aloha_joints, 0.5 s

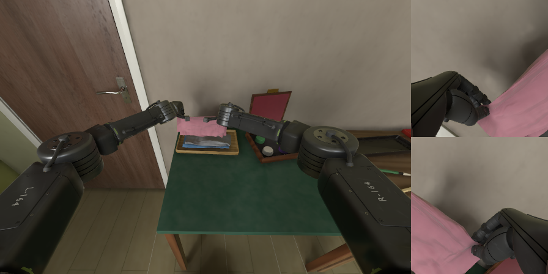R joints 84 15 -98 59 27 -51 81, 757 -78 182, 42 -4 -90, 90 -9 43, 0, tips 10 33 103, 20 40 105, 5 44 104, -8 36 47, -18 35 43. L joints 82 20 -92 54 36 -33 59, 779 121 182, 43 -5 -90, -90 10 -43, 0, tips 14 -33 104, 23 -40 105, 6 -42 104, -8 -36 47, -18 -35 43. Torso joints 707. Base. Head 0 41. Camera 133 5 605, 75 0 -66, 0 -100 0
[1.429, 0.348, -1.603, 0.944, 0.629, -0.579, 1.038, 0.00, 0.014, -0.033, 0.104, 0.023, -0.040, 0.105, 0.006, -0.042, 0.104, -0.008, -0.036, 0.047, -0.018, -0.035, 0.043, 1.473, 0.255, -1.703, 1.036, 0.479, -0.883, 1.408, 0.00, 0.010, 0.033, 0.103, 0.020, 0.040, 0.105, 0.005, 0.044, 0.104, -0.008, 0.036, 0.047, -0.018, 0.035, 0.043, 0.707, 0.000, 0.000, 0.000, -0.001, 0.717]

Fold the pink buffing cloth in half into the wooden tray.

[1.429, 0.360, -1.602, 0.968, 0.618, -0.588, 1.049, 0.00, 0.015, -0.048, 0.097, 0.017, -0.032, 0.101, 0.005, -0.035, 0.100, -0.009, -0.036, 0.047, -0.018, -0.035, 0.043, 1.475, 0.263, -1.704, 1.056, 0.474, -0.894, 1.415, 0.00, 0.014, 0.047, 0.098, 0.017, 0.032, 0.101, 0.005, 0.039, 0.101, -0.008, 0.036, 0.047, -0.018, 0.035, 0.043, 0.707, 0.080, -0.061, 0.051, -0.001, 0.717]
